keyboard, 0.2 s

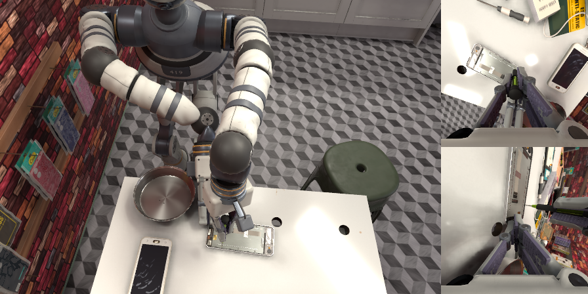R -15 722 314, 5 56 -83, 4 -83 -56, 0. L 21 654 263, -2 99 -15, -92 -8 -39, 10. Camera 745, 2 81 59, 100 -2 0

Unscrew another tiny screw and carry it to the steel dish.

L> f1 e17 l3 x10
